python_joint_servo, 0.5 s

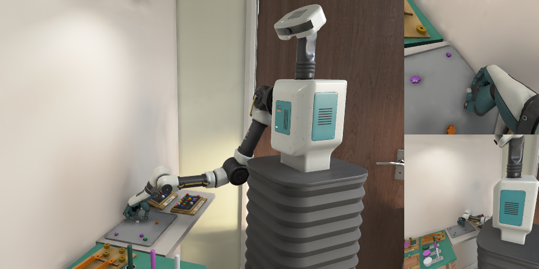R joints 12 15 78 1 -53 21, 516 -375 832, 4 -1 -100, 94 -34 4, 11, tips 18 29 107, 18 66 108, 7 43 74, -10 40 66, -21 39 60. Torso joints 453. Base. Camera 693 866 1445, -35 -92 -19, -93 36 0
arm.servo_j([0.211, 0.256, 1.357, 0.020, -0.922, 0.365])
arm.gripper.move(0.011)
arm.move_thumb(0.018, 0.029, 0.107)
arm.move_index(0.018, 0.066, 0.108)
arm.move_middle(0.007, 0.043, 0.074)
arm.move_ring(-0.010, 0.040, 0.066)
arm.move_little(-0.021, 0.039, 0.060)
torso.move(0.453)
base.move(0.000, 0.000, 0.000)

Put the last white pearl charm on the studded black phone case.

arm.servo_j([0.206, 0.249, 1.336, 0.010, -0.894, 0.373])
arm.move_ring(-0.010, 0.040, 0.065)
